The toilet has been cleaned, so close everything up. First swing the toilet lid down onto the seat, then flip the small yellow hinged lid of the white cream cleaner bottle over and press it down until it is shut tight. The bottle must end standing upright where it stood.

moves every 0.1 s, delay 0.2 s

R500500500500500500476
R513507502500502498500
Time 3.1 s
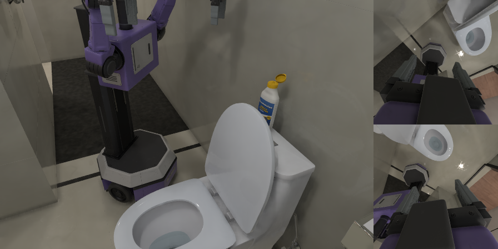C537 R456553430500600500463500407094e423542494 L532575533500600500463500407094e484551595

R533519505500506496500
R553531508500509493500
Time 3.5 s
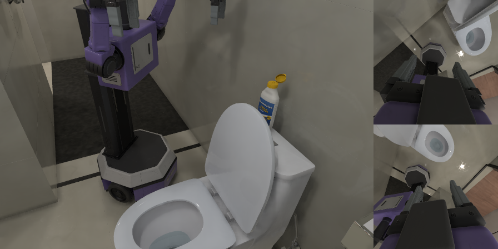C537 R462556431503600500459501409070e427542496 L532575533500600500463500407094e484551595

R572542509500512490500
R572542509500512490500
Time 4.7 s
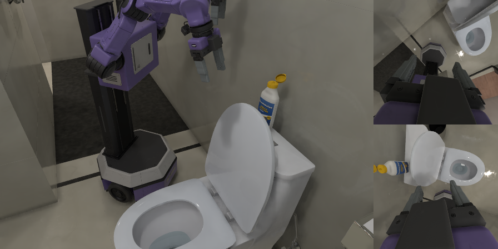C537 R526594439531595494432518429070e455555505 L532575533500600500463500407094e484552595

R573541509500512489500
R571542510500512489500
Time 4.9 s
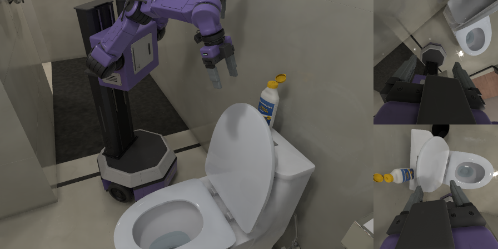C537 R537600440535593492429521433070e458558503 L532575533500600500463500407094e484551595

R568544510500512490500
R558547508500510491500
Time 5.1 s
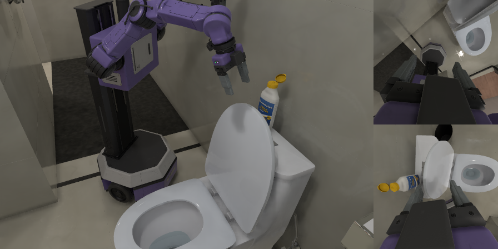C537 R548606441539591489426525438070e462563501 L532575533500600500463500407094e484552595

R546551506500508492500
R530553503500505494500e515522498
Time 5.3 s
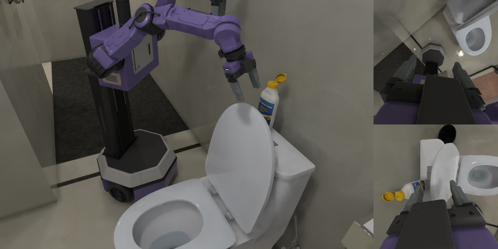C537 R557613442543590487423528442070e467568500 L532575533500600500463500407094e484552595

R516554501e508512498
R505553500e504507497
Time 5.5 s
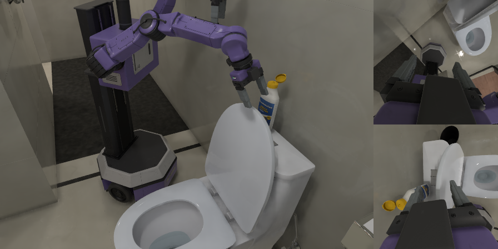C537 R563620443545588485422531445070e470572500 L532575533500600500463500407094e484552595

R499553499e503505497
R497543499e502504497
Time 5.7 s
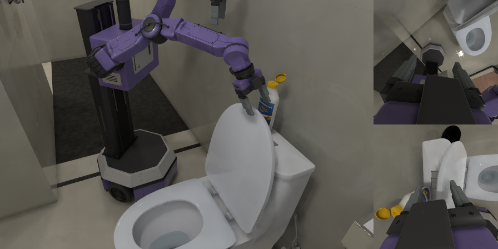C537 R564628443546587485422532446070e471574499 L532575533500600500463500407094e484551595

R498528500e501502498
hold
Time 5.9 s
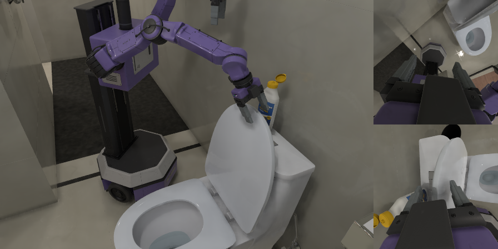C537 R564636443546587485422532446070e471574499 L532575533500600500463500407094e484552595

hold
hold
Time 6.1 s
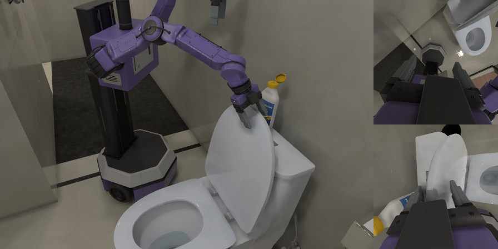C537 R564639442547587485422532446070e471575498 L532575533500600500463500407094e484552595

hold
R498499499500501500500
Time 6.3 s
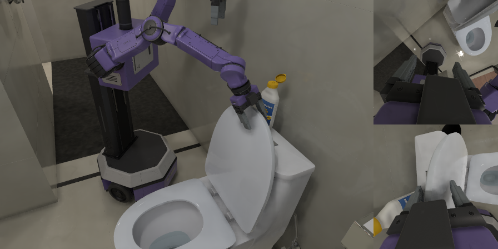C537 R564639443547587485422532446070e471575498 L532575533500600500463500407094e484551595

R485495497500502501500e492487503
R470490496499504503500e483474505
R454487494498506505500e474463508
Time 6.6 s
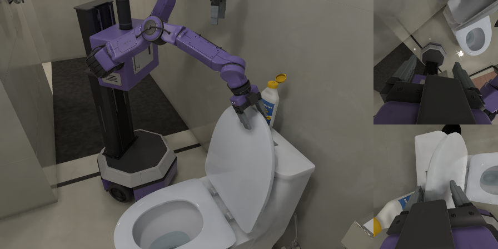C537 R564639442546587485422532446070e471574499 L532575533500600500463500407094e484551595

R442487494496507506500e467458510
R433491495494509507500e463457515
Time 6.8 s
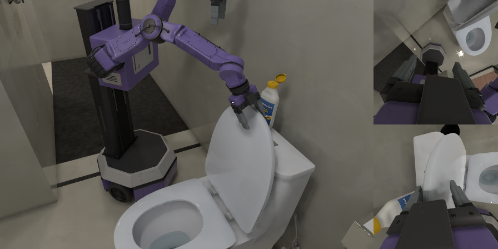C537 R560638442545588483421531447070e468569500 L532575533500600500463500407094e484551595

R427496498492511507500e460459520
R424504502490513506500e460464527
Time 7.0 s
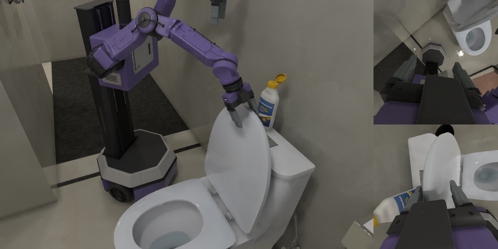C537 R551636440542588480418528450070e462563501 L532575533500600500463500407094e484551595

R422510504489514505500e463470532
R423517501490514503500e468477531
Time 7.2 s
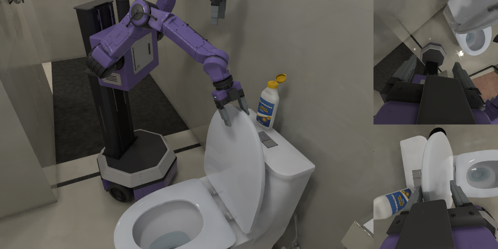C537 R540635440538589474414523454070e456556505 L532575533500600500463500407094e484551595

R423522497492514501524e473483526
R425527491494514498500
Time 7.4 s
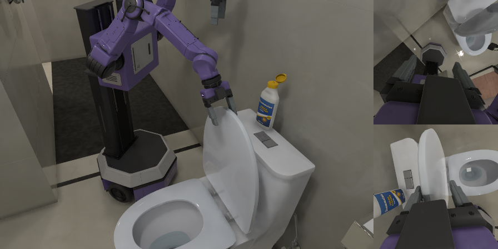C537 R529637441534588466411519459070e451552510 L532575533500600500463500407094e484551595

R427532488496513497500
R429536487496513495500
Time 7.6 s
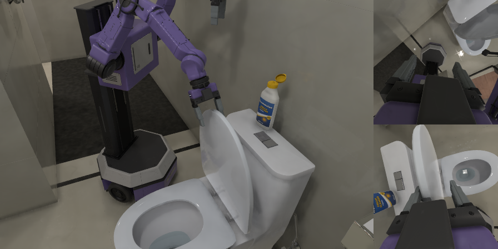C537 R518640441531586460408517464094e447550513 L532575533500600500463500407094e484551595

R432539487497514494500
R435542488496515492500
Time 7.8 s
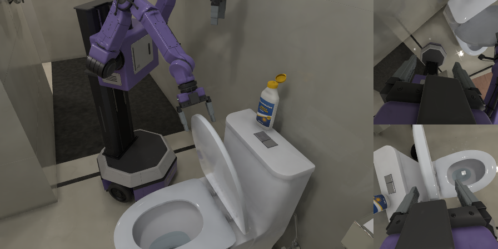C537 R507645439530585457406518470094e444548513 L532575533500600500463500407094e484552595

R437546489495516491500
R441550490494518490500
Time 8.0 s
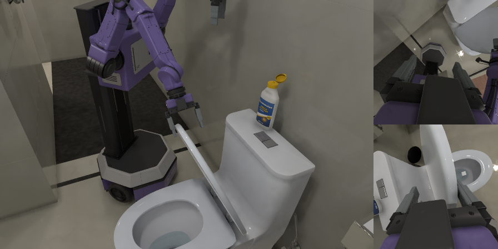C537 R497650437530583453405521476094e442547510 L532575533500600500463500407094e484551595

R444554491494519489500
R447557493495520488500
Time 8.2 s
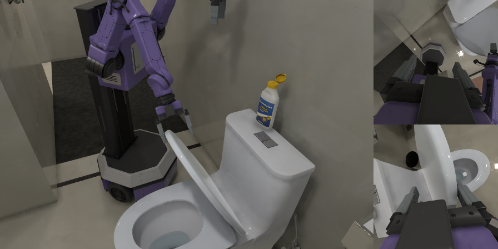C537 R488657435530580449405525483094e442547505 L532575533500600500463500407094e484551595

R450560494497521487500e526532434
R453563494500520487500e526542428
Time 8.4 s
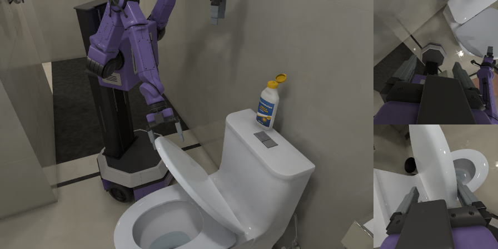C537 R480665434529577443405530492094e445550497 L532575533500600500463500407094e484551595

R456565493502518487500
R459567493505516487500
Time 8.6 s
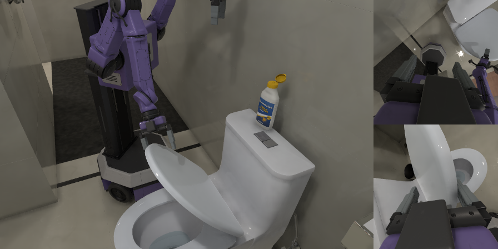C537 R472674433528574439407536501094e449555486 L532575533500600500463500407094e484551595

R461569493507515487500 L501501499499500499500
R464570493509513486500 L508504492496503495500
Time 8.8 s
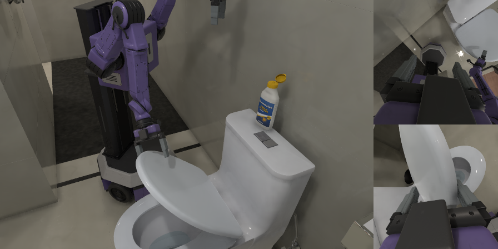C537 R466684432528573438410542510094e452563475 L532575533500600500463500407094e484551595

R467571493510512486500 L516509484492506491500
R471571494511510485500 L523512478489509486500
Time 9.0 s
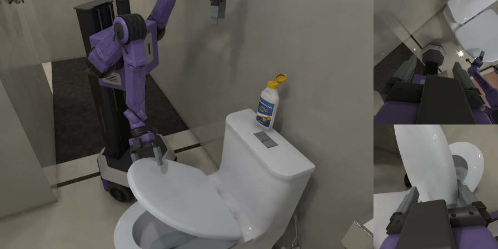C537 R460694431528574438414548518094e452573464 L532575533500600500463500407094e484551596

R475569494511508485500 L527514474487511484500
R478564494510506485500e472568459 L529514472486511482500
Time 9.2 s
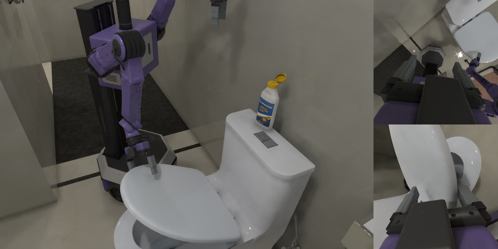C537 R455705430530574440419553526094e450584454 L534577531505600496460498408094e484551596

R481559495509504486500 L529513472485512482500
R484552496508502488500 L529513472485512481500
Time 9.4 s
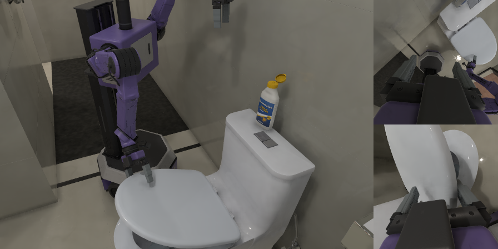C537 R452715429533575443425557532094e445594447 L538579527512599489455495411094e483550597

R487546498508502489500 L529512472485512481500
R490540499507501490500 L529512472485511481500
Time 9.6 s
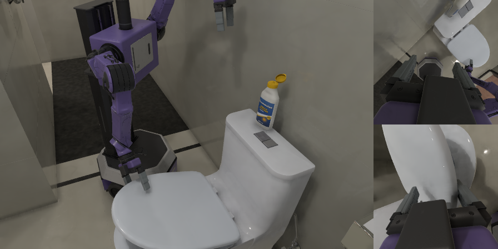C537 R449724428538575446430562536094e441604443 L542581522520596481450493414094e482549599

R491536500507501490500 L528512472485511482500
R491530501505500491500 L527512472485511482500
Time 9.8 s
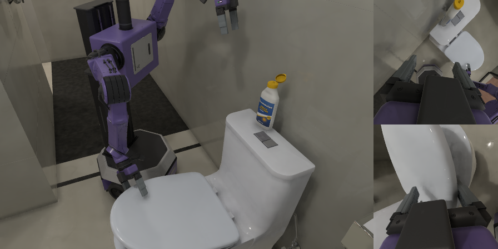C537 R447732428542575448434564539094e437611440 L546583518527592472444492418094e482549600

R491523503505500492500 L527512472485511482500
R490515505504500494500 L527512472485511482500
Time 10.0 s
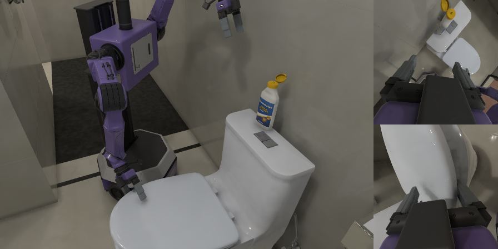C537 R446737428546574450438567541094e434617439 L550585514533587464439491422094e483549601

R489509506503500495500 L526511473485511482500
R489505507503500496500 L526511472485512482500
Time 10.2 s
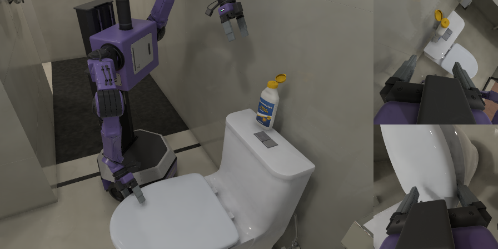C537 R445741428549573452441568543094e432620439 L554587510538581456434491426094e484549602

R490501507502500497500 L526512472485512482500
R489497508502500497500 L526513471485512482500
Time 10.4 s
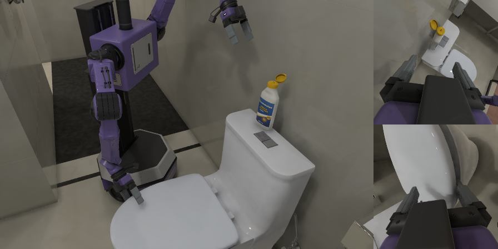C537 R443742429551572453443569544094e430622439 L558588505542574448429492430094e485549602

R487492510 L527515471485511482500
R480488516 L528518470485511483500
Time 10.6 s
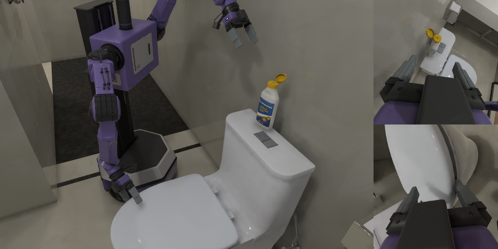C537 R442743430552572454444570544094e429623438 L562590501545566440424493436094e489551602

R474487523 L529523469486510484500
R464485530 L529530469489507488500
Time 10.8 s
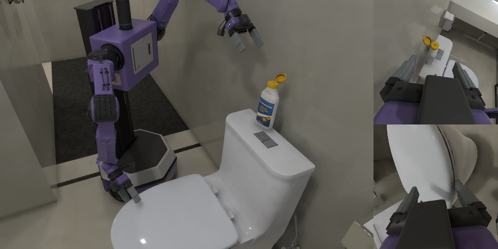C537 R440742431553571454445570545094e428622438 L566592497547557432420496441094e493554602

R461484533 L526535472493504492500
R468487527 L518529480496502496500
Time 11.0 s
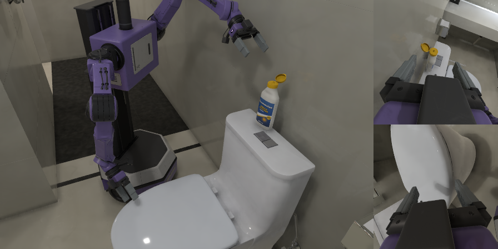C537 R436740434553571454445570545094e427622437 L570595492547548426416498445094e498558600

hold
hold
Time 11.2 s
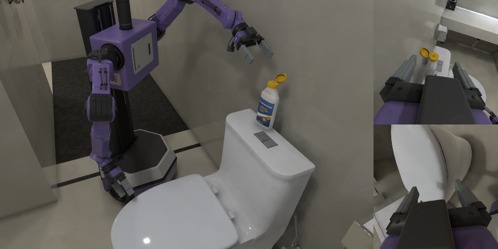C537 R430737439553571454445570545094e424622437 L574601488547544424415500447094e502563597

hold
hold
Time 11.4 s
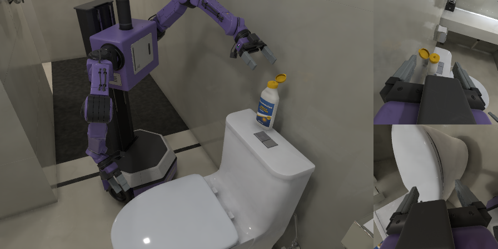C537 R427736442553571454445570545094e423623437 L576604486547543423415500448094e503564596

hold
L503520496500499500500
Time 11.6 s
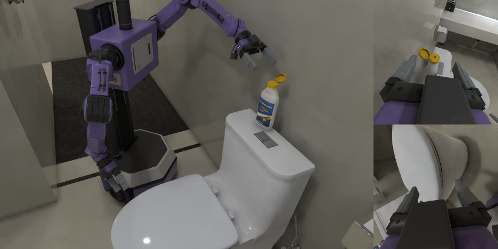C537 R427736442553571454445570545094e423623437 L576604486547542423415500448094e503565596

L506537492500497500500
L511548485
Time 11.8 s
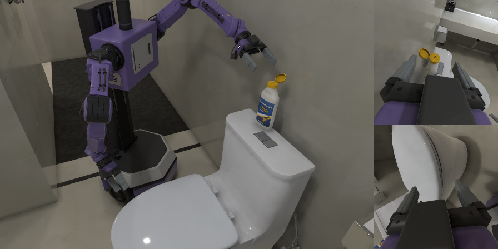C537 R427736442553571454445570545094e423623437 L576604486548542423415500448094e503565596

L515544479
L517534475
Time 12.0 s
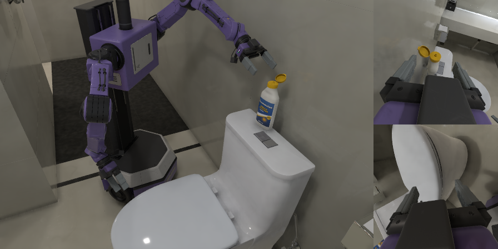C537 R427736442553571454445570545094e423623437 L577612484549542424416500446094e504567592

L518524473
L516513475
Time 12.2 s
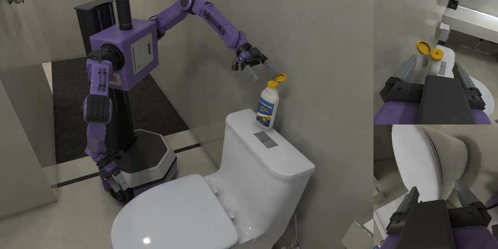C537 R427736442553571454445570545094e423623437 L579618480549543424416500446094e506573588

L514504479
L509490486
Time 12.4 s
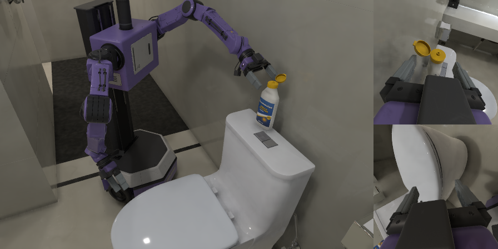C537 R427736442553571454445570545094e423623437 L582621476549543424416500446094e507579584

L505478493
L501471497
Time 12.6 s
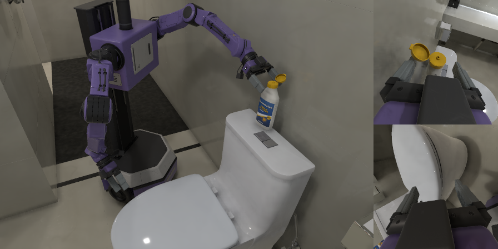C537 R427736442553571454445570545094e423623437 L584621473549543424416500446094e508583582

L499469498
L496471497
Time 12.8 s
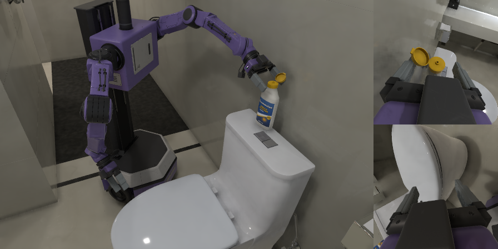C537 R427736442553571454445570545094e423623437 L584617473549542424416500446094e507583581

L494473496
L491477494
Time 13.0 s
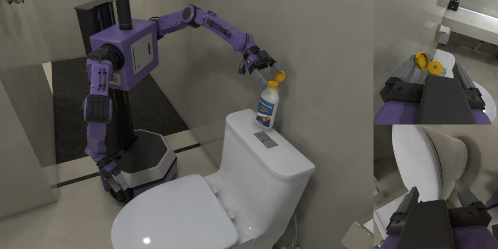C537 R427736442553571454445570545094e423623437 L584612472549542424416500445094e507582581

L488480492
L484488489
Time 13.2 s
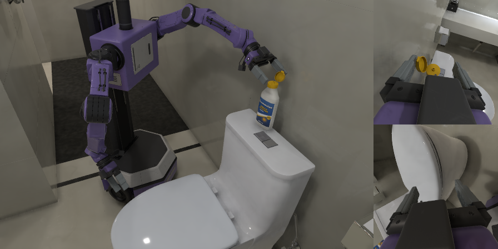C537 R427736442553571454445570545094e423623437 L583608472549542424416500445094e506581581

L481493487
L480500487
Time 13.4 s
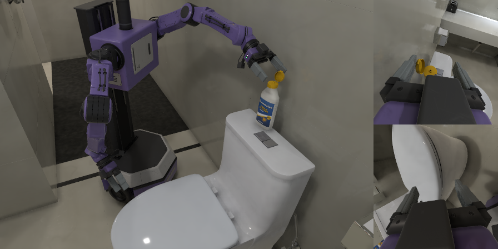C537 R427736442553571454445570545094e423623437 L581606470549542424416500445094e504580580

L480505487
L483509489
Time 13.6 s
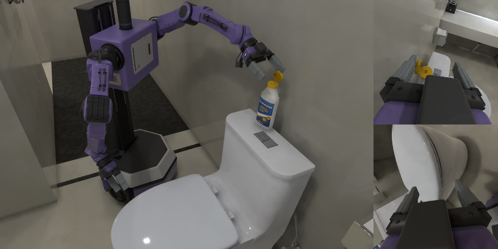C537 R427736442553571454445570545094e423623437 L578605468549542424416500445094e502579578

L486512492
L491514495
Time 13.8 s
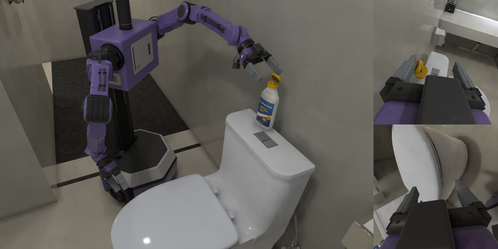C537 R427736442553571454445570545094e423623437 L575606466549542424416500445094e501578577

L495514497
L498512499
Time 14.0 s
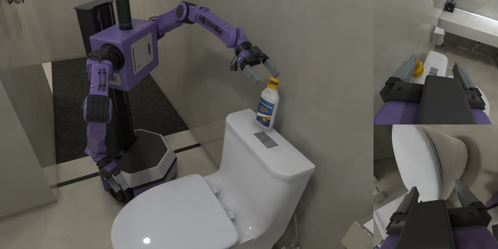C537 R427736442553571454445570545094e423623437 L573608465549542424416500445094e500578577

L499509499
hold
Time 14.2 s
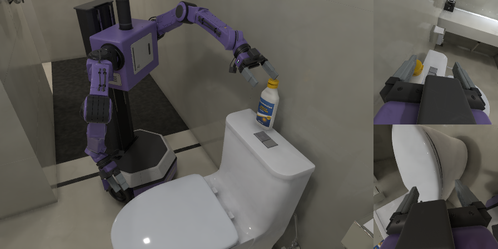C537 R427736442553571454445570545094e423623437 L573610465550542424416500445094e499578576

hold
hold
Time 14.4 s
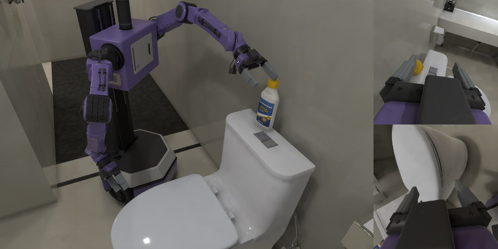C537 R427736442553571454445570545094e423623437 L573610465550541424416501445094e499578576

hold
R500500500 L500493500
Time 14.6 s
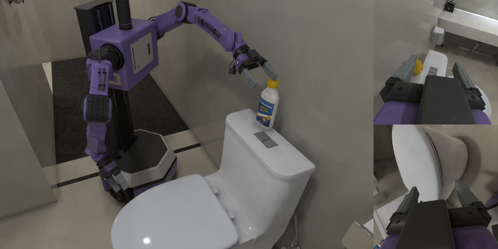C537 R427736442553571454445570545094e423623437 L573610465550541424416501445094e499578576

L498482502
L490471508
L480464516
